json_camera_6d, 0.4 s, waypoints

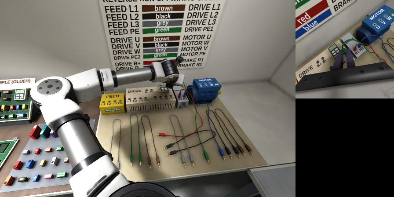R 136 -84 703, 26 9 96, 93 23 -28, 11. Base. Head -6 43. Camera 608, 0 -73 -69
{"arm": {"position": [0.136, -0.084, 0.703], "rotation": [0.251, -0.968, 0.026, 0.931, 0.234, -0.279], "gripper": 0.011}, "base": [0.000, 0.000, 0.000], "head": [-0.099, 0.759]}

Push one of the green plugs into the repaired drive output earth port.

{"arm": {"position": [0.134, -0.056, 0.737], "rotation": [0.254, -0.967, -0.025, 0.927, 0.250, -0.278], "gripper": 0.000}, "base": [0.000, 0.000, 0.000], "head": [-0.099, 0.759]}
